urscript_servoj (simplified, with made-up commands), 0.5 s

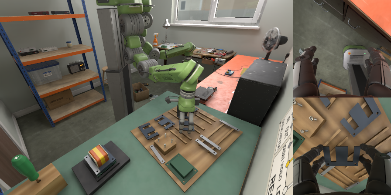R joints 46 -1 65 47 124 143 -18, 407 -528 927, 1 1 -100, -11 99 0, 92, tips 18 -55 147, 18 53 147, -18 53 147, -18 -55 147. L joints 8 -21 58 70 51 -135 132, 449 251 846, 0 0 -100, 0 -100 0, 126, tips 18 74 147, 18 -74 147, -18 -74 147, -18 74 147. Torso joints 729. Base. Camera 349 -1036 1378, -19 82 -54, 98 21 -3
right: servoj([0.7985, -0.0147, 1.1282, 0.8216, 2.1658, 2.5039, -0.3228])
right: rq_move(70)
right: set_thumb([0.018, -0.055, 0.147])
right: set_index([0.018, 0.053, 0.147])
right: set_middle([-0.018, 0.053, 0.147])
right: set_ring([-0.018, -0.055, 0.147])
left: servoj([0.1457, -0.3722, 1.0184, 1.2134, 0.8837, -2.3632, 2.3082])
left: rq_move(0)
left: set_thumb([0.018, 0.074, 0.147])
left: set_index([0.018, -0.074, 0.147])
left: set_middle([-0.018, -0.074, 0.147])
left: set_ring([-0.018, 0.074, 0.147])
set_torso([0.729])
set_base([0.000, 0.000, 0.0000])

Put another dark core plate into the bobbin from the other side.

right: servoj([1.1088, 0.0793, 1.0906, 0.8188, 2.0454, 2.6365, 0.0045])
right: rq_move(100)
right: set_thumb([0.018, -0.049, 0.148])
right: set_index([0.018, 0.042, 0.147])
right: set_middle([-0.018, 0.041, 0.147])
right: set_ring([-0.018, -0.041, 0.147])
left: servoj([0.1450, -0.3715, 1.0175, 1.2133, 0.8823, -2.3624, 2.3080])
set_base([0.000, 0.000, 0.0001])
